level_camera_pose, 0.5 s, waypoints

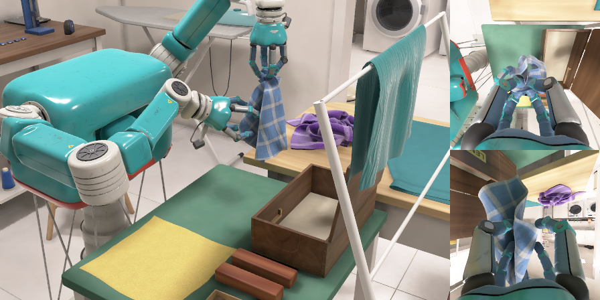R 52 508 1200, 82 44 38, -1 -64 77, 47, tips 0 -30 123, 30 0 123, 0 30 123, -29 0 123. L 96 392 1213, 0 100 0, 98 0 21, 8, tips 0 10 122, 7 0 122, 0 -11 122, -9 0 122. Base. Camera 737, -1 44 90, 100 1 0
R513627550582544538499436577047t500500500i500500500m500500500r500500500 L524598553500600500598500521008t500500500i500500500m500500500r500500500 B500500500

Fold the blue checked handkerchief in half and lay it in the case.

R514627550582544538499436577029t500510500i491500500m500491500r511500500 L524598553500600500598500521000t500480486i473500478m500527479r528500477
